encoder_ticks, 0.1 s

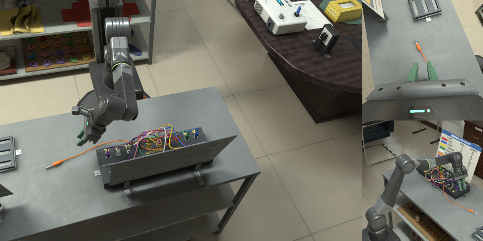R joints 8 41 52 -32 90 -86, 625 -255 143, -11 -52 -85, -98 20 1, 23. Torso joints 227. Base. Camera 1375 -250 1232, -54 29 -79, 33 94 12
2140,2512,2638,1685,3070,1071,23,227,0,0,2048

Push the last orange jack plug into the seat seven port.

2166,2500,2711,1608,2955,1025,23,227,0,0,2048
